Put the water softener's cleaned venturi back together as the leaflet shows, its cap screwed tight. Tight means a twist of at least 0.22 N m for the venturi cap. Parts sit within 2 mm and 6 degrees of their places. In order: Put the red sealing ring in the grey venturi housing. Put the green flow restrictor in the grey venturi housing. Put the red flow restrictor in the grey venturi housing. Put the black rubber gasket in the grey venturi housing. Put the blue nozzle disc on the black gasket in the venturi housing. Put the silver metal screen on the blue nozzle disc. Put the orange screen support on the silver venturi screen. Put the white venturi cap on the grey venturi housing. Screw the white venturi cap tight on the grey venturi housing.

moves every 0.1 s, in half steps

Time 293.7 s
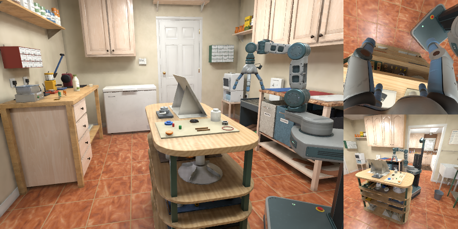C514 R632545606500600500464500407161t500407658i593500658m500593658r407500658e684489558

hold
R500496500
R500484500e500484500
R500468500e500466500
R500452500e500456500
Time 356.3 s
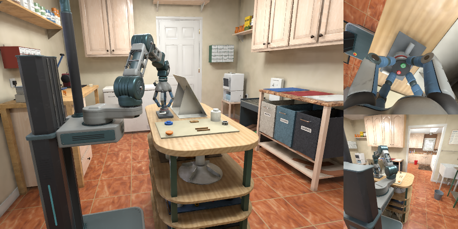C514 R485570594500600500599500489044t500469657i532500657m500532657r469500657e463476532

hold
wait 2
Rt500503499i495500498m500494498r506500498
Rt500500499i500500499m500499500r500500499
Rt500498500i502500500m500502500r498500500
Rt500496500i504500500m500504500r496500500
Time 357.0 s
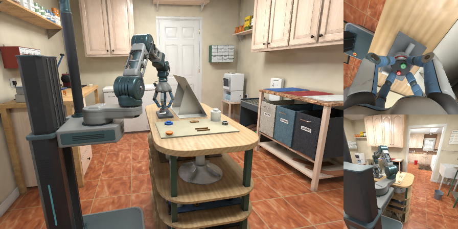C514 R486571594500600500599500489047t500468657i533500657m500533657r468500657e463476532

Rt500490500i509500500m500509500r491500500
hold
Rt500495500i504500500m500505500
hold
R500484500e499502493
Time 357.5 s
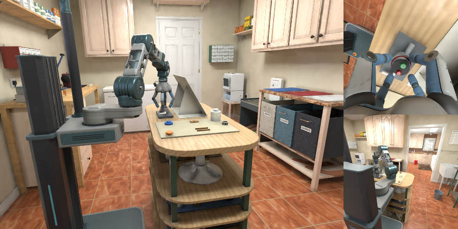C514 R486571594500600500599500489064t500458657i541500657m500542657r459500657e463476532

R500454500
R496448466500494500500
R491470412500486500500
R496494369500478500500
R507506360500476500500
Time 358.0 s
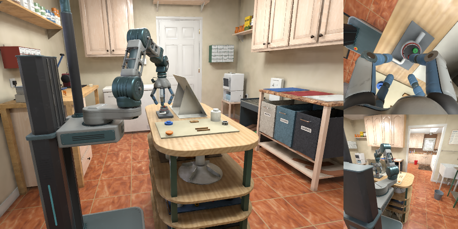C514 R485563579500600501600500498064t500458657i541500657m500542657r459500657e460470516

R518514366499476501500
R528518368499476501500
R533518372499478501500
R534516382499480501500
R527524410497484500500
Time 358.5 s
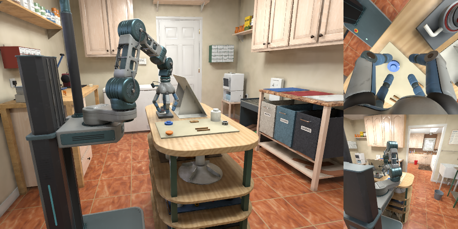C514 R492567545500600501598500519064t500458657i541500657m500542657r459500657e457465493

R515538444497490500500
R506538473
R503522492
R501508499500500500500
hold
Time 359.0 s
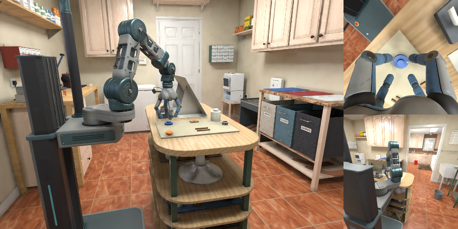C514 R494574537500600500597500524064t500458657i541500657m500542657r459500657e458466492

hold
hold
R500522500
R500544500
R500546500
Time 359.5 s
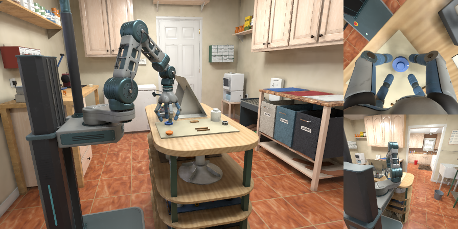C514 R494580537500600500597500524064t500458657i541500657m500542657r459500657e460467494

R497532500
R497514500
R500504500
hold
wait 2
Rt500511500i490500500m500488500r511500500
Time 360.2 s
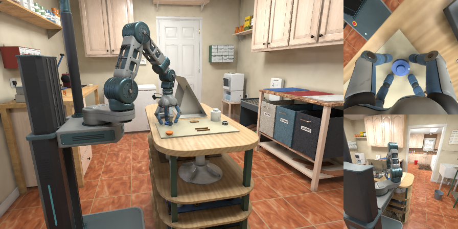C514 R494583537500600500597500524064t500458657i541500657m500542657r459500657e461468496

hold
Rt500512500i489500500m500488500r511500500
Rt500505500i490500501m500495500r510500500
Rt500502499i499500499m500496498r503500499
Rt500504497i494500496m500490495r507500496
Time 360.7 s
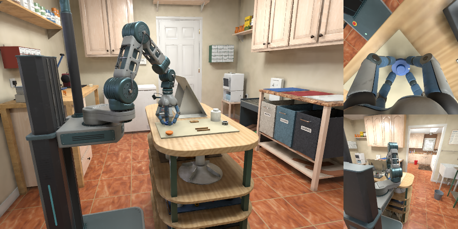C514 R494582537500600500597500524045t500468658i532500658m500533658r468500659e461468496

Rt500507496i490500494m500486494r512500494
Rt500507497i490500496m500488495r511500495
R500496500
R500488500
R500476500
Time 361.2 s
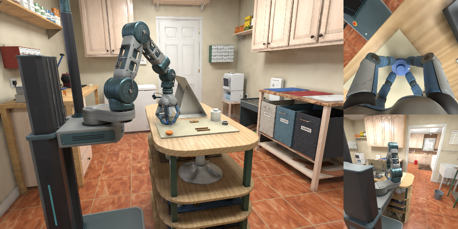C514 R494582537500600500597500524039t500471656i529500656m500528656r472500656e461468496

R500460500t500504499i494500498m500493498r506500498
R500454500t500502500i497500500m500497500r503500500
R500458500t500498503i503500504m500504504r496500504
R500472500t500499503m500503504r497500504
R500486500t500501502i501500503m500503503r498500503
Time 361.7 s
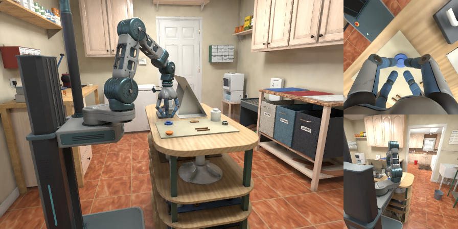C514 R494572537500600500597500524031t500474657i525500657m500524656r475500656e457465491

Rt500502499i497500499m500498499r502500499
Rt500501500i499500500m500501500r499500500
Rm500500501r500500501
Rt500493501i508500501m500508501r492500501
Rt500483500i517500500m500517500r483500500
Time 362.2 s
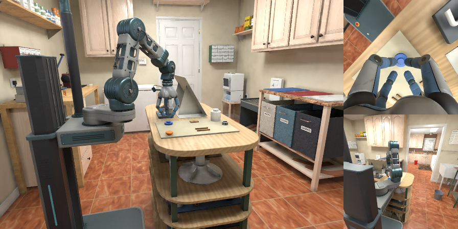C514 R494571537500600500597500524038t500471658i528500658m500528658r472500658e457465491

Rm500516500r485500500
hold
hold
hold
R500504500
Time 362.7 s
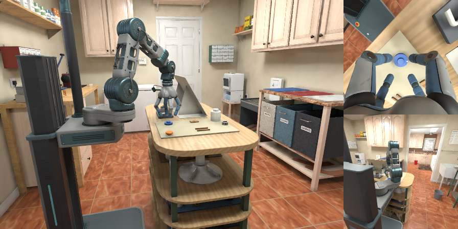C514 R494571537500600500597500524064t500458657i541500657m500541658r459500658e457465491

R500520500
R500536500e511514509
R500544500e515514516
R499542499e514510519
R501532501e511508512
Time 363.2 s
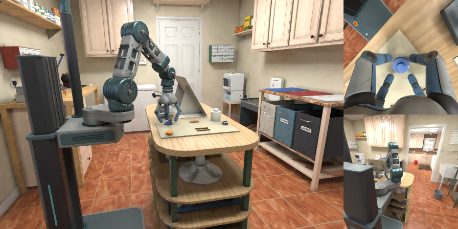C514 R494581537500600500597501524064t500458657i541500657m500542658r459500658e460468495

R500520500
R499508499
R500504500
hold
hold
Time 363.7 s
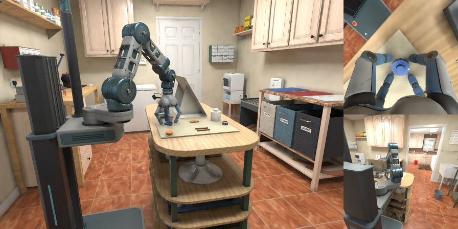C514 R494583537500600500597500524064t500458657i541500657m500542658r459500658e461469496

hold
hold
Rt500512500i489500500m500488500r512500500
hold
Rt500512500i489500500m500488500r513500500
Rt500501499i499500499m500498499r502500499
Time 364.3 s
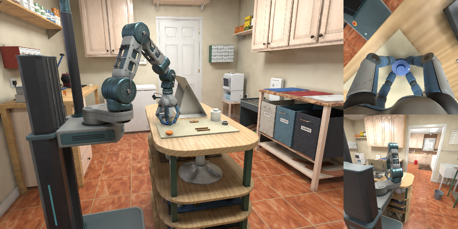C514 R494583537500600500597500524045t500469658i532500658m500533658r468500658e461469495

Rt500503498i495500498m500494497r506500497
Rt500506497i490500496m500489495r511500495
Rt500507497i489500496m500488495r512500495
Rr511500496
Rm500489496
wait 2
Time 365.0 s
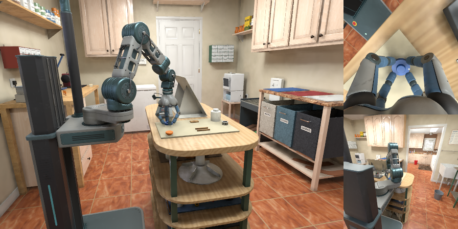C514 R494583537500600500597500524043t500469656i532500657m500531657r469500657e461469495

R500494500
R500484500
R500470500
R500458500t500503500i495500498m500494498r506500498
R500454500t500503500i497500499m500497499r504500499
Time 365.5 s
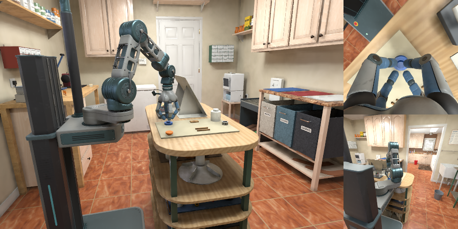C514 R494576537500600500597500524027t500475655i523500653m500521653r479500654e459467493

R500460500t500498503i504500504m500504504r496500504
R500476500t500499503i504500504m500504504
Rt500500502i502500503r496500503
Rt500501500i499500500m500499500r502500500
Rt500505498i492500497m500492497r508500497
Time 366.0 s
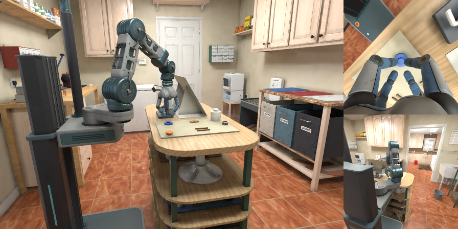C514 R494571537500600500597500524030t500476657i525500657m500524657r477500657e457466490

Rt500501500i499500500m500500501r499500500
Rt500486500i514500501m500515501r484500501
Rt500483501i518500502m500519502r481500502
Rr486500501
hold
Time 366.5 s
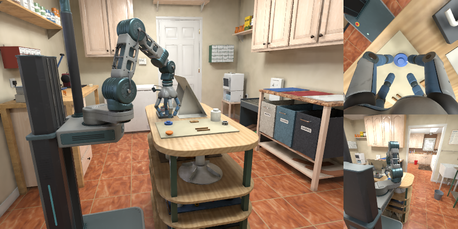C514 R494571537500600500597500524058t500461657i538500658m500538658r462500658e457466490

hold
hold
R500512500
R500534500
R499548501
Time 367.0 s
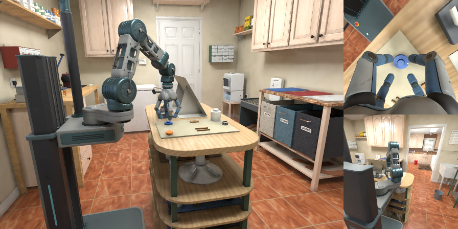C514 R494576537500600500597500524060t500461657i539500658m500540658r461500658e458467492

R500546503
R500536500
R499524499
R500514500
R500506500
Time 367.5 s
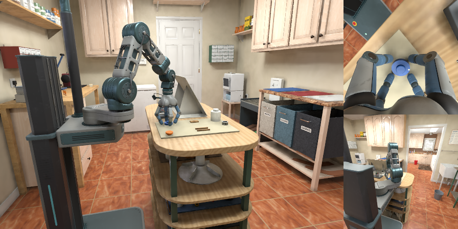C514 R494583537500600500597500524060t500461657i539500658m500539658r461500658e461469496

hold
hold
Rt500512500i488500500m500488500r512500500
hold
Rt500512500i487500500m500487500r513500500
Rt500501498i497500498m500496498r503500498
